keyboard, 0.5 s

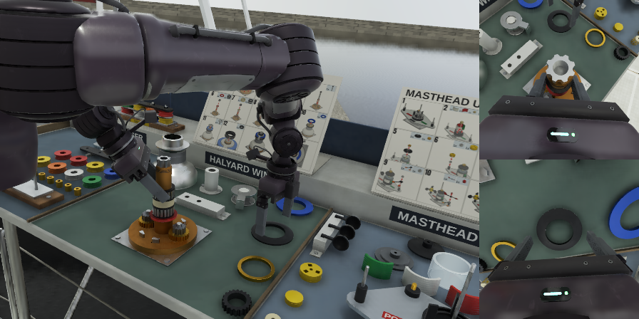R 121 463 791, -1 100 -1, 60 1 80, 110. L -138 381 748, 63 77 10, 14 2 -99, 48. Base. Camera 501, 3 37 93, 100 -8 0

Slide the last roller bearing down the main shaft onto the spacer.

L> f1 z15
